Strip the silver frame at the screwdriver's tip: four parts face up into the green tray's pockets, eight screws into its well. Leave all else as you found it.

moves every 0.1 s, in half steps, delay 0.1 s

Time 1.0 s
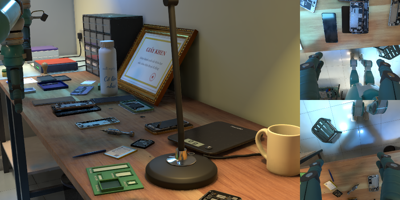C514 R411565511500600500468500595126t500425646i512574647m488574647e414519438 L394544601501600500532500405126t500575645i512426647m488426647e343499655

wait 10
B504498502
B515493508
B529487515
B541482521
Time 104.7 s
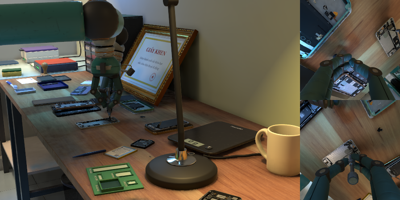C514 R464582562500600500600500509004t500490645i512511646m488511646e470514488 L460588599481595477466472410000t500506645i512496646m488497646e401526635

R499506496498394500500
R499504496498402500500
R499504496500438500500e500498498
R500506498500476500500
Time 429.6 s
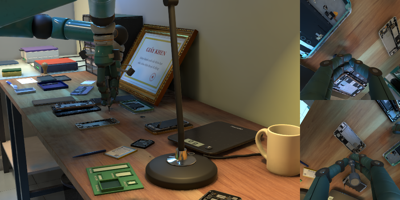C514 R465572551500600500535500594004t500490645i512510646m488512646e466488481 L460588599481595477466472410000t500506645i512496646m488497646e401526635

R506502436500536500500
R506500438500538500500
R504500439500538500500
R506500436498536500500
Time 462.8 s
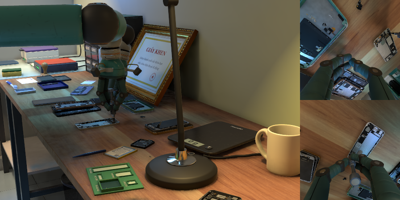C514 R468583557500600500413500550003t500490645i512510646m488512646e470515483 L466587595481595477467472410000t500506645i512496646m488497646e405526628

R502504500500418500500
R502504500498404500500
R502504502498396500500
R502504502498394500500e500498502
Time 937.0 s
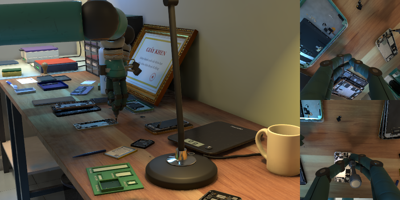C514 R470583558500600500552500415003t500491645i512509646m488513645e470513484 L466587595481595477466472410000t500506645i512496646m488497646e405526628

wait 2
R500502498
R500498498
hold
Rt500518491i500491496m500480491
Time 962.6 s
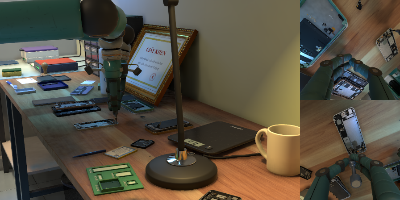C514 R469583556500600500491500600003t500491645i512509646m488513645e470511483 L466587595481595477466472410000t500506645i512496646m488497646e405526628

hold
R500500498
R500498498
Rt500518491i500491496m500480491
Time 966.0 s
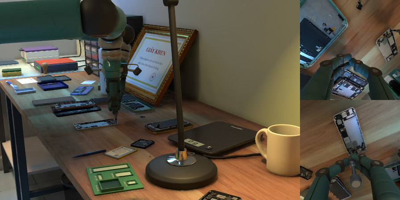C514 R469583556500600501491500600004t500490645i512509646m488513645e470511482 L466587595481595477467472410000t500506645i512496646m488497646e405526628

hold
hold
hold
hold
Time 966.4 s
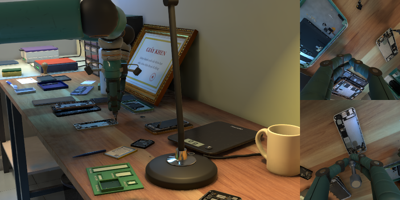C514 R469583556500600501491500600003t500491645i512509646m488513645e470511482 L466587595481595477467472410000t500506645i512496646m488497646e405526628

hold
hold
hold
R500504500498500500500
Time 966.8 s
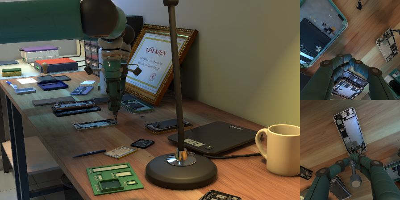C514 R469583556500600501491500600003t500491645i512509646m488513645e470511482 L466587595481595477466472410000t500506645i512496646m488497646e405526628

hold
hold
R500502498
R500500498
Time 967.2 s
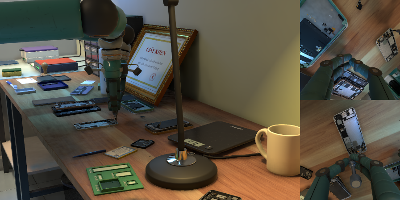C514 R469583556500600500491500600003t500491645i512509646m488513645e470511483 L466587595481595477466472410000t500506645i512496646m488497646e405526628

R500498500
Rt500518491i500492496m500480491
Rt500514493i500495497m500483492
R500502500
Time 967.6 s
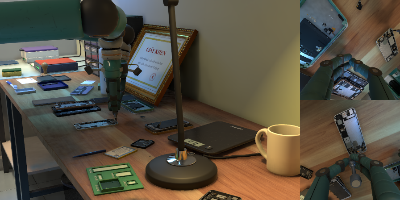C514 R469583556500600500491500600003t500490645i512509646m488513645e470511483 L466587595481595477467472410000t500506645i512496646m488497646e405526628

Ri500494498
R500504500
R500504500
hold
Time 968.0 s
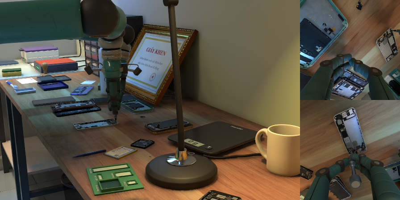C514 R469583556500600500491500600004t500490645i512509646m488513645e470511483 L466587595481595477466472410000t500506645i512496646m488497646e405526628

Rt500517492i500492497m500481492
Rt500519491i500491496m500480491
Rt500521489i500489495m500478490
hold
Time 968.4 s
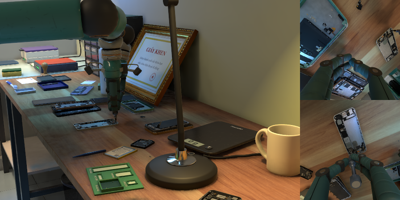C514 R469583556500600500491500600003t500490645i512509646m488513645e470511483 L466587595481595477467472410000t500506645i512496646m488497646e405526628

hold
hold
hold
hold
hold
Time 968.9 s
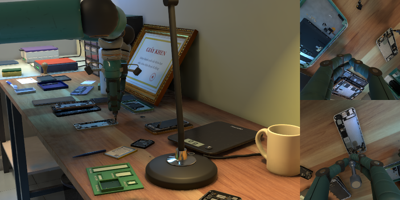C514 R469583556500600500491500600003t500491645i512509646m488513645e470511483 L466587595481595477466472410000t500506645i512496646m488497646e405526628

hold
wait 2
R500498500
R500494500
Rt500518491i500491497m500480491
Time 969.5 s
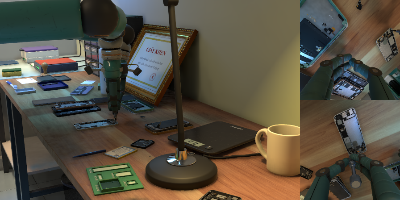C514 R469583556500600500491500600003t500491645i512509646m488513646e470511483 L466587595481595477467472410000t500506645i512496646m488497646e405526628

Rt500514493i500495498m500483492
hold
R502500500
hold
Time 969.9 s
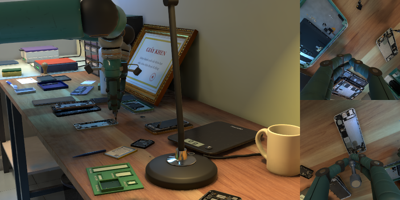C514 R469583556500600500491500600004t500490645i512509646m488513646e470511483 L466587595481595477466472410000t500506645i512496646m488497646e405526628

R502502500
R500504500
R500506500
hold
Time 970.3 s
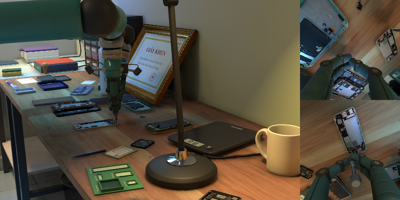C514 R470583556500600500491500600004t500490645i512509646m488513646e470511483 L466587595481595477467472410000t500506645i512496646m488497646e405526628

R500504500
hold
Rt500515492i500493497m500482492
Rt500518491i500492496m500481491
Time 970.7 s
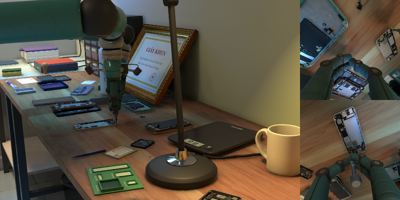C514 R470583556500600500491500600004t500490645i512509646m488513645e470512483 L466587595481595477467472410000t500506645i512496646m488497646e405526628

Rt500520490i500490496m500479490
Rt500521489i500489495m500478489
hold
hold
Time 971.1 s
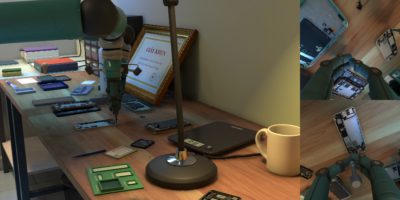C514 R470583556500600500491500600003t500491645i512509646m488513645e470512483 L466587595481595477467472410000t500506645i512496646m488497646e405526628

hold
hold
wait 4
R500504498500494500500
R500504498500472500500
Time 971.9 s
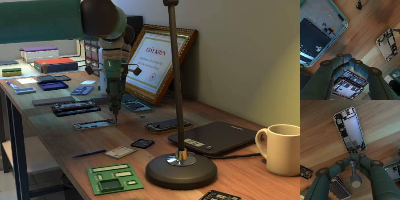C514 R470583556500600500490500600003t500491645i512509646m488513645e470512483 L466587595481595477466472410000t500506645i512496646m488497646e405526628

R500504498500444500500
R502504498500420500500e500498500
R504504497498406500500
R504504499498402500500
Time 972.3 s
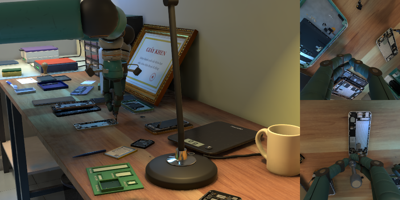C514 R470583556501600500448500586003t500490645i512509646m488513645e470512482 L466587595481595477466472410000t500506645i512496646m488497646e405526628

R502504500498400502500
R502504500500400500500e500500502
R502504500500406500500
R502502500500440500500
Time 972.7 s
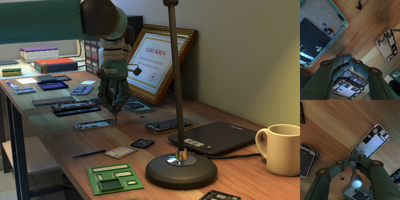C514 R470583556500600500405500530003t500490645i512509646m488513645e470512482 L466587595481595477466472410000t500506645i512496646m488497646e405526628

hold
hold
hold
hold
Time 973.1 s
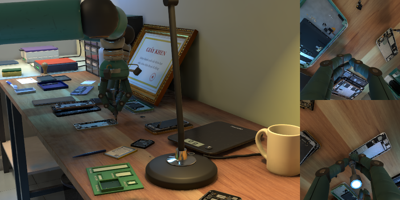C514 R471583556500600500401500513003t500490645i512509646m488513645e470512482 L466587595481595477466472410000t500506645i512496646m488497646e405526628

hold
hold
hold
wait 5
R500498500
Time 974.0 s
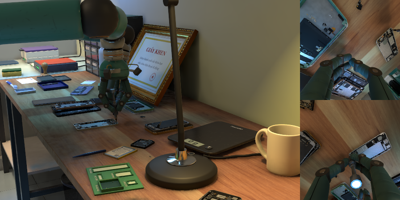C514 R470583556500600500401500513003t500490645i512509646m488513645e470512482 L466587595481595477467472410000t500506645i512496646m488497646e405526628

R500494500
R500494500t500518491i500492497m500480491
Rt500514493i500495498m500483492
hold
